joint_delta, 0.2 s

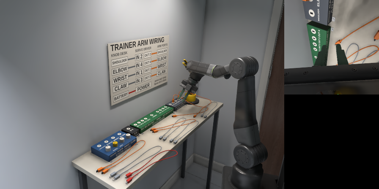R joints 42 22 70 27 77 47, 469 -314 931, 44 19 -88, -90 9 -43, 21. Torso joints 220. Base. Camera 247 1079 1463, 32 -89 -34, -94 -33 -1

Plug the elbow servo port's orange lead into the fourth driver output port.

R505499513533511573500 B500500500
